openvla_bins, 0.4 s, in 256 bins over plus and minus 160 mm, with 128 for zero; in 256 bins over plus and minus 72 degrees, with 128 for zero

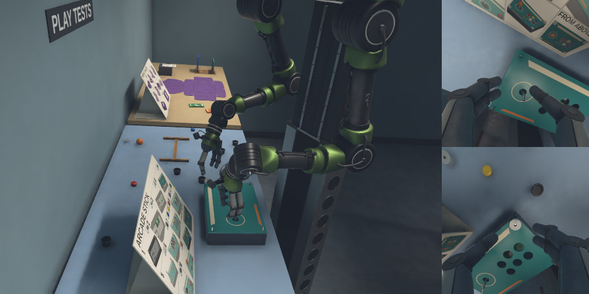R -47 81 1328, -8 88 46, 54 -35 77, 56, tips 0 -37 145, 12 36 147, -12 36 147. L 23 198 1097, -9 88 46, -44 -45 78, 45, tips 0 32 146, 12 -30 147, -12 -31 146. Base. Camera 820, 8 -88 -46

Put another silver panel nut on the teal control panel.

128 129 127 128 128 128 115 128 128 128 128 128 128 128 128 128 128 129 127 128 128 128 92 128 128 128 128 128 128 128 128 128 115 89 128
